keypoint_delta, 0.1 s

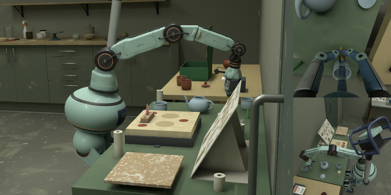R 432 513 2135, -15 98 10, 57 0 82, 1, tips 0 -9 146, 7 4 146, -8 4 147. Base. Camera 1362, -1 24 97, 100 3 0

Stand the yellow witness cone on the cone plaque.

R500491500502500504497500496t500507496i489494494m511494494
